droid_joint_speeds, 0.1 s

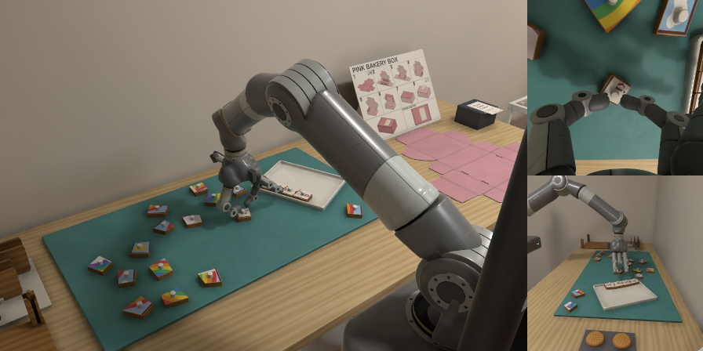R joints -17 52 -26 78 1 63 54, 720 -18 43, 2 -11 -99, 15 -98 11, 14, tips 0 -20 158, 30 124 157, 0 18 160, -30 122 160. Torso joints 769. Base. Camera -216 596 806, 70 -51 -51, -59 -81 0

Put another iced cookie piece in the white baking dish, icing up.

[0.00, 0.03, 0.01, 0.01, 0.03, -0.05, 0.02, 0.95, 0.000, 0.009, 0.000, 0.000, 0.000, 0.000, 0.000, -0.018, 0.000, 0.000, 0.000, 0.000, 0.000, 0.000, 0.000, 0.00]
